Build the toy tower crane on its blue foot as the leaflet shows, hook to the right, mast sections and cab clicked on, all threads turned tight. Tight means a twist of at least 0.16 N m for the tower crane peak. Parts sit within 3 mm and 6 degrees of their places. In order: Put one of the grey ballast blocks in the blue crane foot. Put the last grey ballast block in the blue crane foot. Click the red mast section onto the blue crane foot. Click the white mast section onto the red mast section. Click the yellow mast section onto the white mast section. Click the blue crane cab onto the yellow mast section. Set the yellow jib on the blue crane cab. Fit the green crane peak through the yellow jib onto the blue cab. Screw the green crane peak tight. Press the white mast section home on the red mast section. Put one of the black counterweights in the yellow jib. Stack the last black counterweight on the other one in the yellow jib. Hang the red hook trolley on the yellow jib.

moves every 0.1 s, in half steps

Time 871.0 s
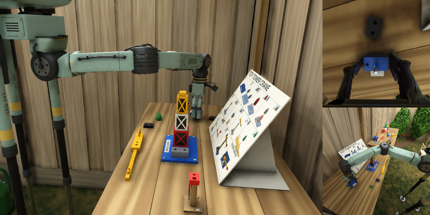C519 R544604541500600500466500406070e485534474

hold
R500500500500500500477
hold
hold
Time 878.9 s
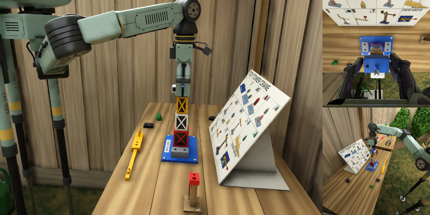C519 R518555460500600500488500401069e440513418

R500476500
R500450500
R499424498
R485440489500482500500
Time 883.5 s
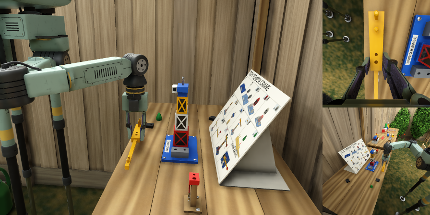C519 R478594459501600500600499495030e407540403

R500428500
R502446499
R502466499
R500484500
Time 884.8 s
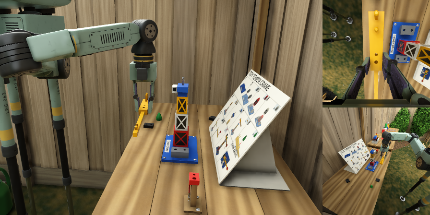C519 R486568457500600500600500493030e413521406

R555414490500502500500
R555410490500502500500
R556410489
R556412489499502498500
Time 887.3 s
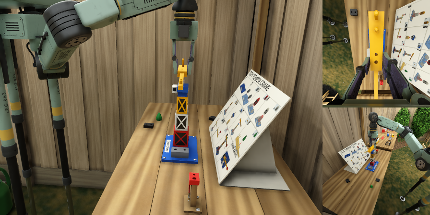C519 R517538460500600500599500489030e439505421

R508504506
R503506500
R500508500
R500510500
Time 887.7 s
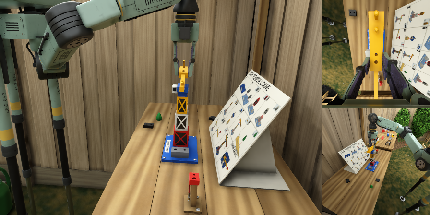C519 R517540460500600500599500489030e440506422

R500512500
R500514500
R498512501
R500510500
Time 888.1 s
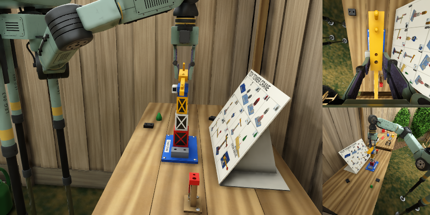C519 R517542460500600500599500489030e440507421

R500506500
hold
hold
hold
R500508500
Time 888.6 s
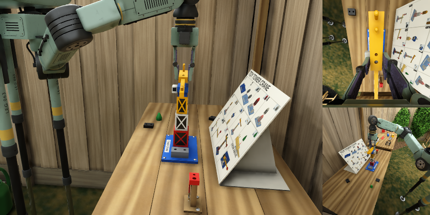C519 R517543460500600500599500489030e440507421

R500516500
R500520500
R500516500
hold
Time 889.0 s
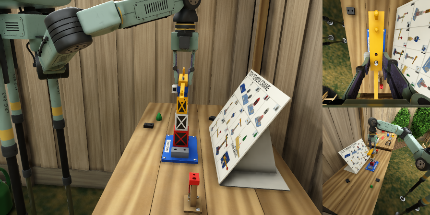C519 R517546460500600500599500489030e440509420

R500502500
hold
hold
R500500500500500500512
hold
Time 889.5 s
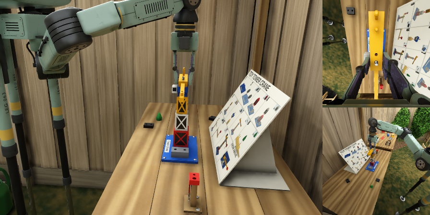C519 R517547460500600500599500489033e440509420

hold
hold
hold
hold
R500492500
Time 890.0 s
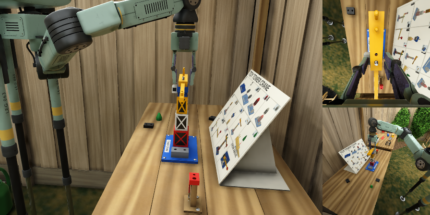C519 R517546460500600500599500489042e440509420

R500476500
R491458505500498500500
R477444517500496500500
R456452535500490500500
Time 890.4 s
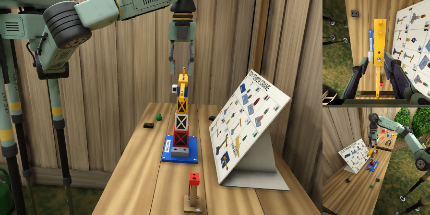C519 R515537462501600500600499491042e439505421

R439482555500486500500
R436516573501482502500
R451540584501482502500
R468554588500482503503
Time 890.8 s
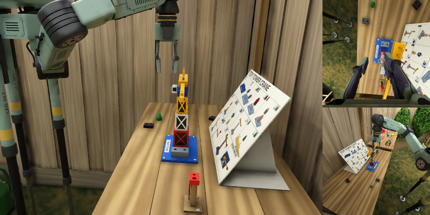C519 R503541478501600500600499504042e437505420

R477560590501480502503
R483562588501482502500
R489564588500482500500
R493566587500482500500
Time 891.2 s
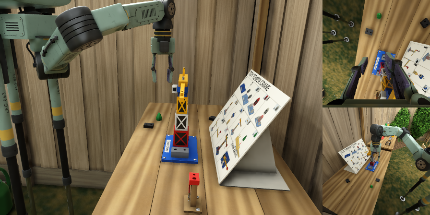C519 R500554496500600499599500517045e446508424

R493566587503482500500
R495566586503484500500
R495566586502484499500
R495566586500482500503
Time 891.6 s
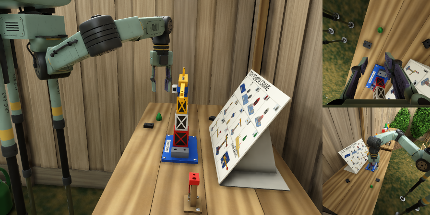C519 R499568514500600499596500529045e457512432

R495568586500482500500
R495568583502484499500
R495570578502486499500
R497568558502488499500
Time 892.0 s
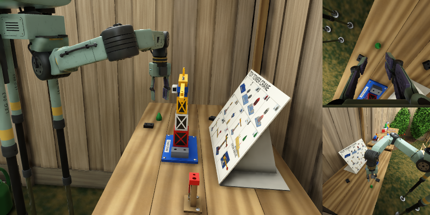C519 R498582531500600499592500539048e469518444

R499568535
R499556514503496500500
R498538504
R501520502
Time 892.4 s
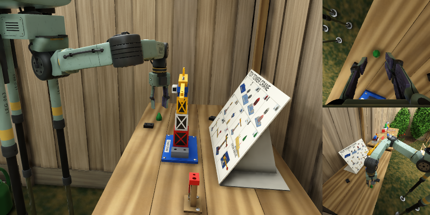C519 R498593534500600500591500542048e473523447

R500508500
hold
hold
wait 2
R500516500500500500497
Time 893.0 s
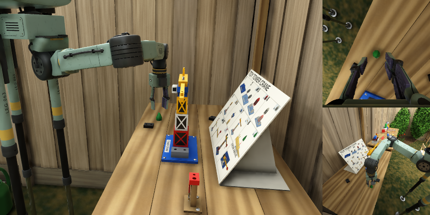C519 R498593534500600500591500542048e473524447

R502534499499500498492
R500548500
R500552500500500500496
R500542500
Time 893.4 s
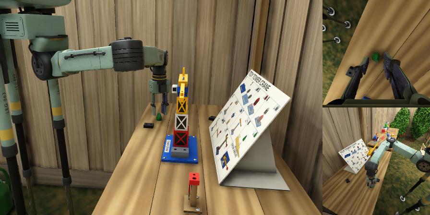C519 R498602534500600500591500542038e474528447

R500532500
R500516500
hold
hold
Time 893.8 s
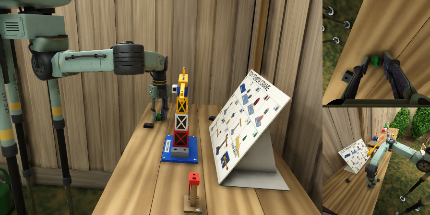C519 R498606534500600500591500542038e474530447

R500498500500500500483
hold
hold
hold
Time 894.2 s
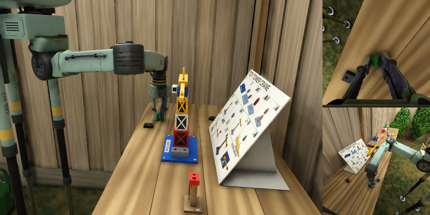C519 R498606534500600500591500542026e474530447

hold
hold
R500500500500500500493
R500500500500500500504
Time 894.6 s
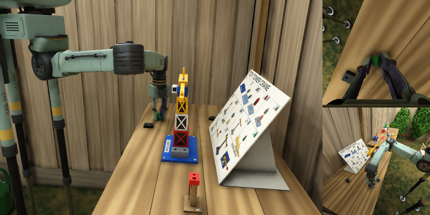C519 R498606534500600500591500542026e474530447

R500498500
R500484500
R500462500
R500436500
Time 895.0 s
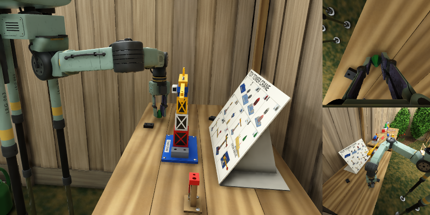C519 R498601534500600500591500542026e474528447

R500420500
R500416500
R500426500
R500448500
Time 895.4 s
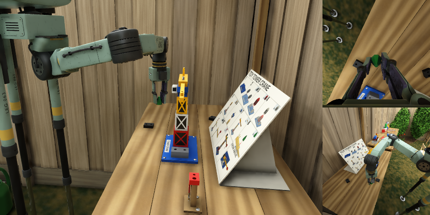C519 R498585534500600500591500542026e472520447

R500466500
R500486500
hold
hold
R501490486500498500500
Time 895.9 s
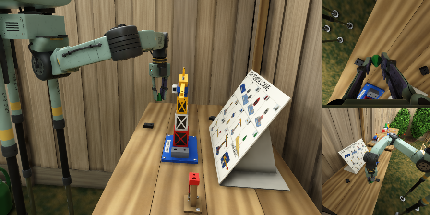C519 R498582534500600500591500542026e471518447

R504476471500494500500
R506456448500488500500
R508444430500484500500
R511436420500482500500
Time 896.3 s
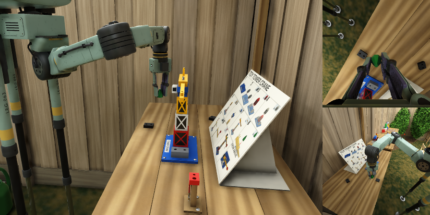C519 R499574524500600501587499549026e465516440

R509432416498482501500
R510430413498480501500
R510430413498480501500
R511430412498480501500
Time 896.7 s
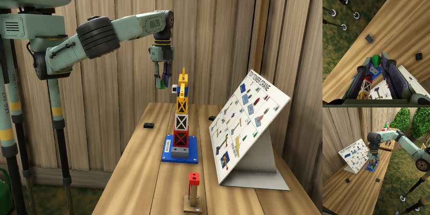C519 R501559506500600501580499560026e455513429

R510430413498480501500
R513430413497480500500
R514430412499480498500
R517432412500480500500e454466484
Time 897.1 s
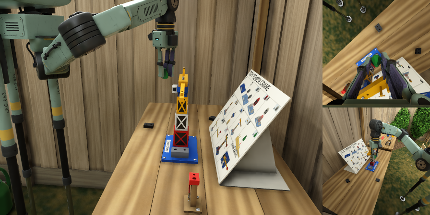C519 R503545488500600500570500571026e446511423

R521436411498480501500e460464490
R528438410497480500500e473472496
R540446411499478498500
R556466421500480500500e503484510
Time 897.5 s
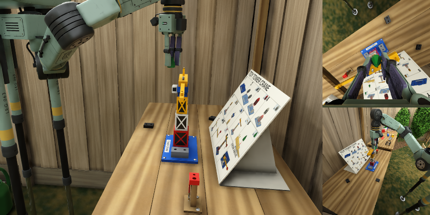C519 R509532469500600501559500581026e440506422

R569488433498480501500e514480520
R562514452497486500500e519494516
R545534469497490497500
R524538485
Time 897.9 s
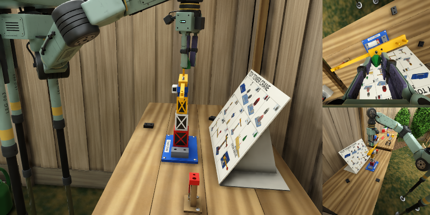C519 R520533458499600500550500587026e444505424

R509528498
R501516502
hold
R500502500
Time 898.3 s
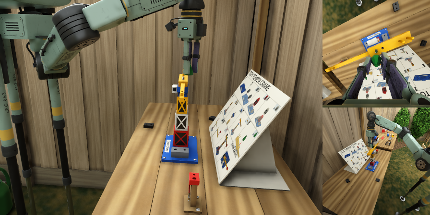C519 R522537458500600500549500587026e444507423

hold
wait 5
R491502505
R482504510
R479504513
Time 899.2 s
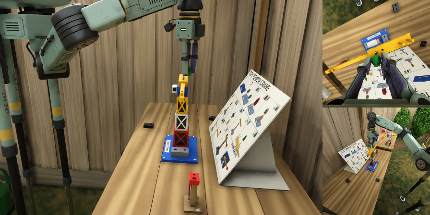C519 R520538459500600500549500587026e443507423

R484502509
R491504505
R498506501
R500508500
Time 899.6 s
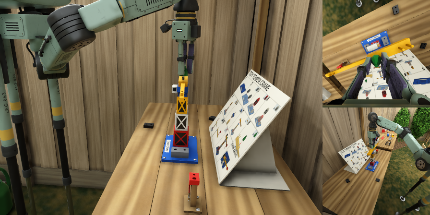C519 R518538460500600500549500587026e442508422

R500512500
R500514500
R500512500
R500506500
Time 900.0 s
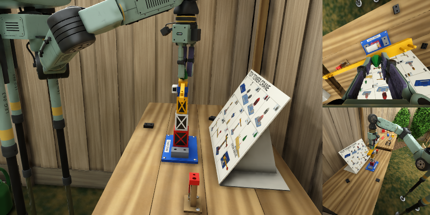C519 R518541460500600500549500587026e442509421

hold
hold
R500504500500524500500
R502506499500554500500
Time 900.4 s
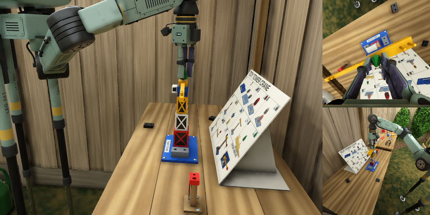C519 R518541460500600500559500581026e441508421

R502506499500588500500
R500506500500610500500
R500506500500622500500
R500506500500624500500
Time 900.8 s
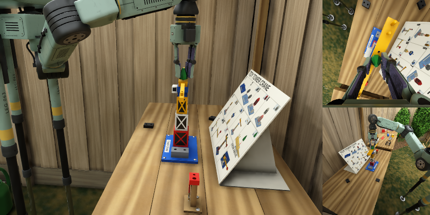C519 R518541460500600500598500517026e439503422

R500506500500626500500e491484505
R500506500500624500500
R502506499500622500500e502502499
R502506499500624500500
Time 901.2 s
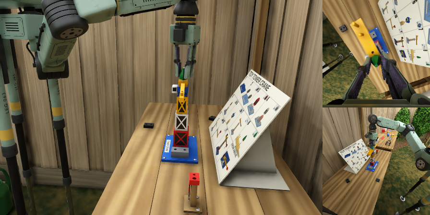C519 R518541460500600500576500436026e438500423

R500506500500626500500e502508496
R500506500500626500500
R500506500500626500500e503508497
R502506499500624500500e500502500
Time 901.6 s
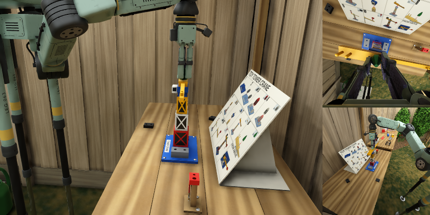C519 R517541460500600500500500400026e437500423

R502506499500624500500e503508497
R502506499500626500500e498496501
R500506500500626500500e500504497
R500506500500626500500e500498500
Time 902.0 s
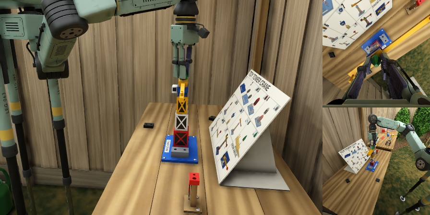C519 R517541460500600500423500437026e438500423

R502506499500624500500e503506497
R502506499500626500500e498498501
R502506499500624500500e502506499
R502506499500622500500
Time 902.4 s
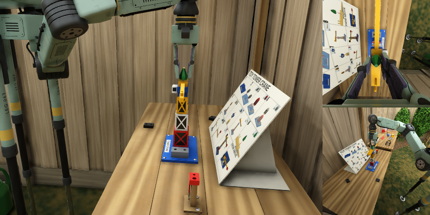C519 R518541460500600500402500519026e438500423

R502506499500602500500e495488504
R500506500500576500500
R500506500500544500500
hold
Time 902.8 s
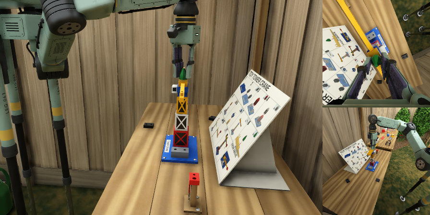C519 R518541460500600500420500560026e436497424

hold
hold
R502506499500500500511
hold
R500504500
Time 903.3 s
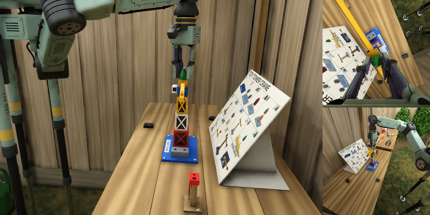C519 R518542460500600500421500561032e436498424

hold
hold
hold
R500498500500482500500
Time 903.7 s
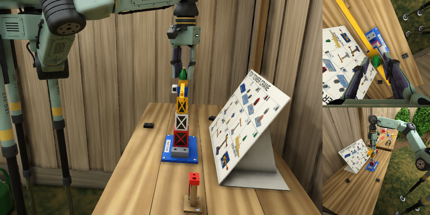C519 R518542460500600500421500561037e436497424

R500496500500446500500
R500496500500412500500
R500498500500390500500
R500500500500380500500
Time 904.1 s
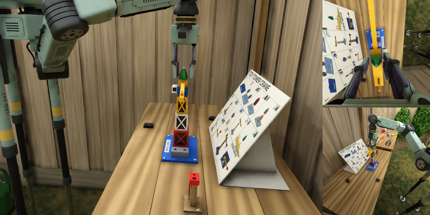C519 R518541460500600500401500510037e438502423

R500502500500378500500
R500502500500378500500e519538492
R500500500500376500500
R500500500500378500500e507512499
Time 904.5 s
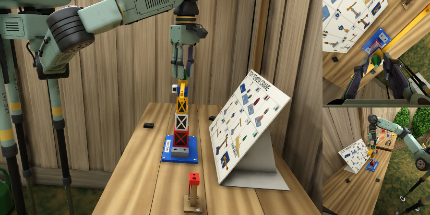C519 R518541460500600501429500430037e441509421

R500500500500378500500
R500500500500376500500e498496501
R500500500500376500500e497494500
R500500500499378498500e500498500
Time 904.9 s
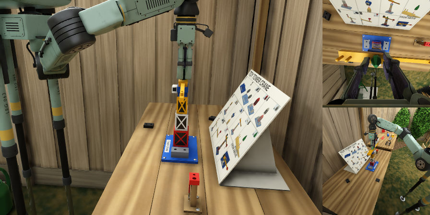C519 R518541460500600500509500400037e442509421

R500500500500378500500e497496500
R500502500500378500500
R500498500500376500500e497498500
R500500500500374500500e500502500
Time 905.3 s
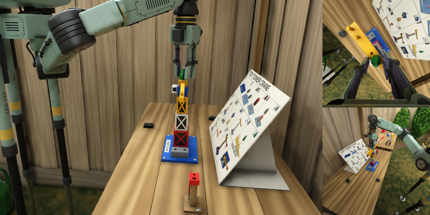C519 R518541460500600500582500442037e442509421

R500500500500376500500e501498502
R500500500500376500500e500498500
R500500500500376500500e503502500
R500500500500374500500e498494501
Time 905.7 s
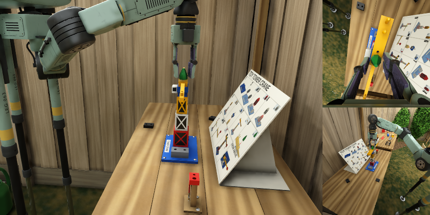C519 R518541460500600500597500525037e442509421

R500502500501374502500
R499500498500378500500e500500500
R500500500500376500500e498498501
R500498500500382500500
